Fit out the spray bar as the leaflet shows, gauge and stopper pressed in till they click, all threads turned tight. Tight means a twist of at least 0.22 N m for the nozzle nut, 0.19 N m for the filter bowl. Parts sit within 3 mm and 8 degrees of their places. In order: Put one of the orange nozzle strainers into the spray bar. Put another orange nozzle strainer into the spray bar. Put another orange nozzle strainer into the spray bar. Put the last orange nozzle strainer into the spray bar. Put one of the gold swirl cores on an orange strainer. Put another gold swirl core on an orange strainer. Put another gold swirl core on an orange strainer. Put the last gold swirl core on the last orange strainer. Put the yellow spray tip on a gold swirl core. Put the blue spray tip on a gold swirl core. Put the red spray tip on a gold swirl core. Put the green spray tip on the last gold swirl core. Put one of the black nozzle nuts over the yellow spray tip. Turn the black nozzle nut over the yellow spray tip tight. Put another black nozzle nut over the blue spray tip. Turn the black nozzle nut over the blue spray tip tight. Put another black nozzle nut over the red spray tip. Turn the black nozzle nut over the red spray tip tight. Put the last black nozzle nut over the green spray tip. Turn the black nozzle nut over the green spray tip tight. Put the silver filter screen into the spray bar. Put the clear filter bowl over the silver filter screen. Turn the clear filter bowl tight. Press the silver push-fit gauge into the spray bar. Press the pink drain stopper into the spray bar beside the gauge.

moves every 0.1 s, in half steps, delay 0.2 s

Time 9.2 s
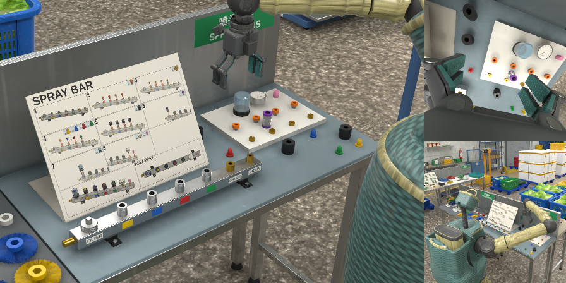C533 R526722678500600500578500562112e646671688

Re491554510
Re492552509
Re486550506
Re488544505
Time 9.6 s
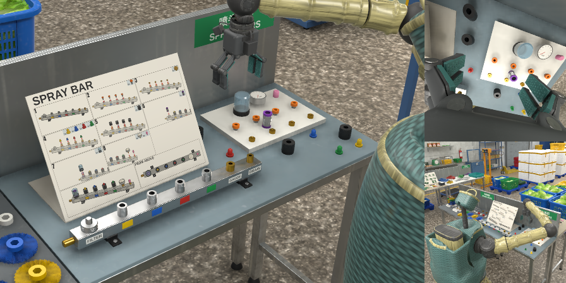C533 R526722678500600500578500562112e644682690

hold
hold
hold
R500508497500500500460
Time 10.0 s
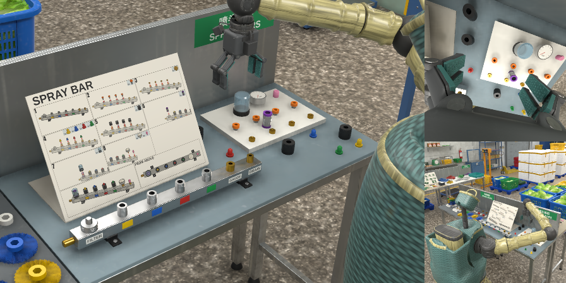C533 R526722678500600500578500562112e642691692

R500520497500500500460e506494500
R499538499500500500460e508490499
R499554499501500501460e510502501
R501566499500500500465e506522502
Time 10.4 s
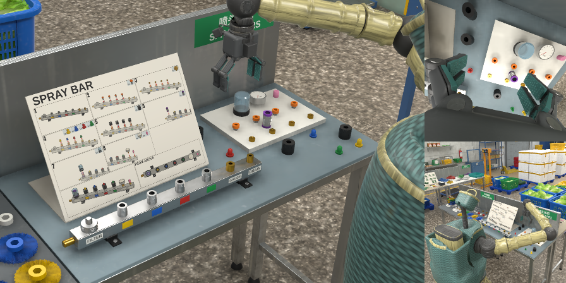C533 R526724678500600500578500562098e643690692

R503566500e503528503
R500550500e506520502
R500532500e501514501
R499516499
